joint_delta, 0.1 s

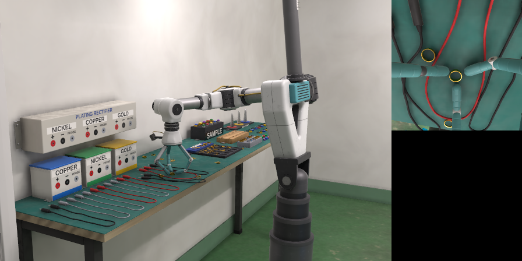R joints 86 14 -87 89 -100 90 -5, 492 87 -16, 0 0 -100, -18 -98 0, 28, tips 0 -20 167, 18 10 167, -18 10 167. Torso joints 264. Base. Camera -594 1526 542, 55 -81 -19, -83 -56 0

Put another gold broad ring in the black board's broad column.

R499501499501498498500499t500500500i500500500m500500500 B500500500
